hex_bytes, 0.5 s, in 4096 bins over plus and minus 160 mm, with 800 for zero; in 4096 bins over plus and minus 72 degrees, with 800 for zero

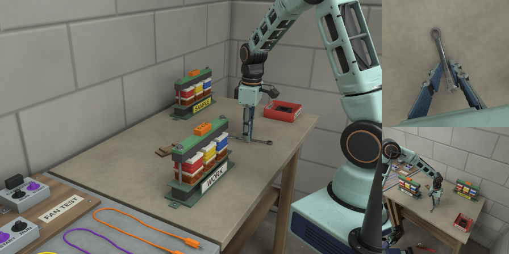R 193 509 1086, 0 100 1, -38 1 -93, 26. Base. Camera 530, 0 40 91, 100 0 0

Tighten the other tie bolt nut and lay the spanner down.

8E68BD44F800800800CC6800800800
